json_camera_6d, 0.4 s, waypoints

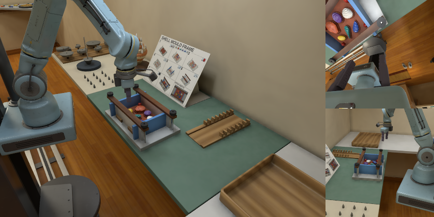R -124 -38 835, 0 83 55, 25 54 -81, 60. Base. Camera 657, 0 -84 -55
{"arm": {"position": [-0.124, -0.038, 0.835], "rotation": [0.968, -0.136, 0.211, 0.251, 0.537, -0.805], "gripper": 0.060}, "base": [0.000, 0.000, 0.000]}

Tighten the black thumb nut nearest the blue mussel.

{"done": true}
